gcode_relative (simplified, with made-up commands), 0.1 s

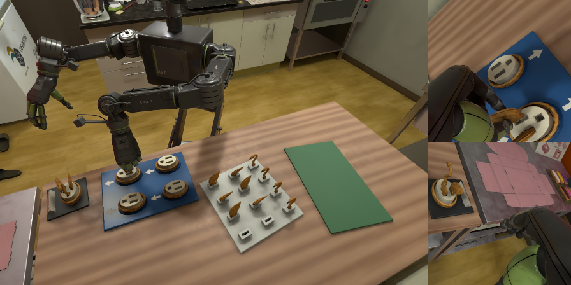R 493 -269 197, 1 0 -100, 100 -8 1, 96, tips 15 -12 123, 21 106 124, 4 106 125, -13 107 122, -28 104 102. L 551 27 98, -11 -11 -99, -77 -62 15, 0, tips 15 -34 124, 16 -56 126, 6 -44 67, -10 -42 60, -21 -40 55. Base. Camera 912 444 728, -65 -19 -73, -30 95 2

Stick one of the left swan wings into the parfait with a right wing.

T2 G91 G1 X-0.1 Y-1.1 Z-2.1 A0.0 B1.2 C0.5 S0.0
